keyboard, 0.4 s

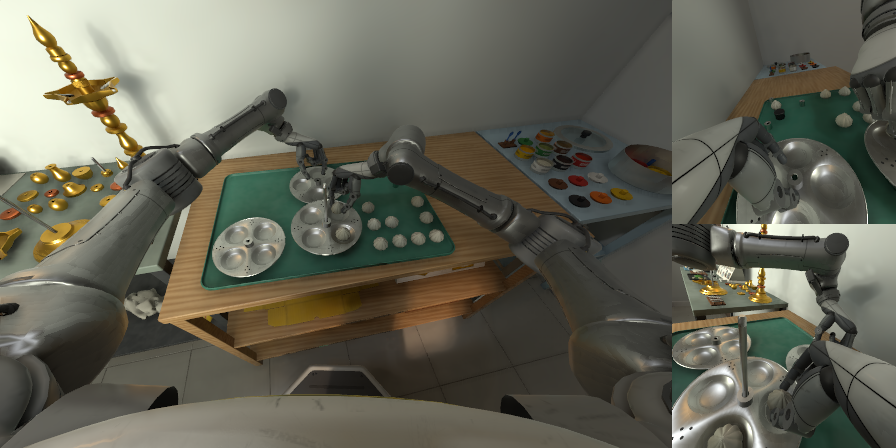R 6 453 438, -28 91 -30, -73 0 68, 15, tips 15 29 134, 16 71 135, 7 48 69, -11 46 62. L -69 480 613, 19 91 -36, -89 0 -46, 24, tips 14 -23 135, 17 -78 136, 7 -47 80, -11 -43 71. Camera 536, 0 78 63, 100 0 0

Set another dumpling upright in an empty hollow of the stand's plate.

R> d1 f8 w1 x15 thumb -1 -1 -1
